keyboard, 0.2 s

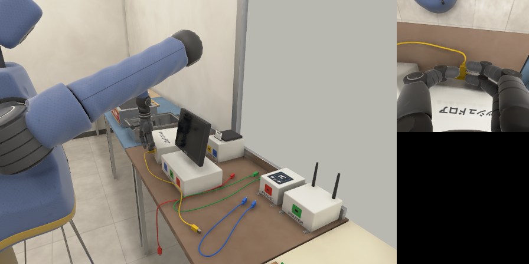R -270 589 1250, 2 100 4, -48 -3 88, 10, tips 0 -18 159, 15 15 160, -15 15 160. Base. Camera 658, 0 37 93, 100 0 0

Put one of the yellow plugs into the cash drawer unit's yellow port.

> r17 x7 thumb 0 2 0 index 0 -3 0 middle 0 -3 0
